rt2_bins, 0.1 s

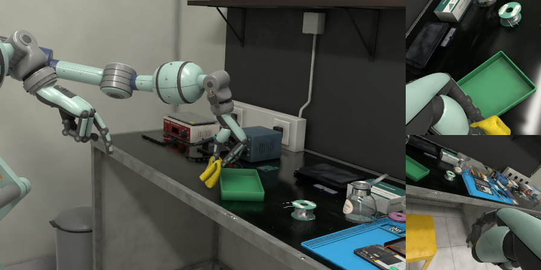R 488 -187 192, 1 0 -100, 100 9 1, 0, tips 33 78 94, 29 109 121, 5 40 64, -10 38 59. L 716 235 70, -37 -7 -93, -91 -18 38, 4, tips 16 -31 126, 24 -50 126, 6 -50 126, -10 -43 56. Camera 911 -1066 460, -18 95 -23, 98 20 4

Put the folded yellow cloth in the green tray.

0 128 128 128 128 128 128 255 128 128 128 128 128 128 128 128 128 128 128 128 133 129 125 129 121 128 255 128 128 128 128 128 128 128 128 128 128 128 128
